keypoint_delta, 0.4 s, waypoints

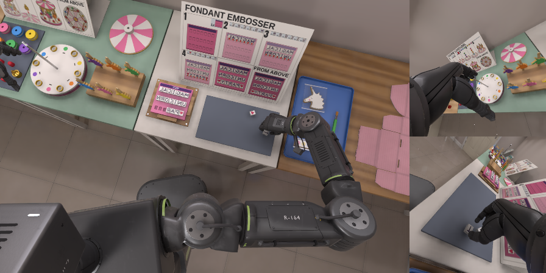R 221 863 192, 0 100 0, -93 0 37, 13, tips 13 22 104, 13 57 105, 6 37 62, -8 34 55, -18 33 50. L -499 559 291, 0 100 0, 17 0 -99, 81, tips 13 10 103, 18 -89 104, 3 -90 105, -11 -90 102, -24 -88 86. Base. Camera 909, -1 98 20, 100 1 0

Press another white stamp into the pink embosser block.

R499520500498500502506501498t500500500i500500500m500500500r500500500l501500500 L500500500 B500500500
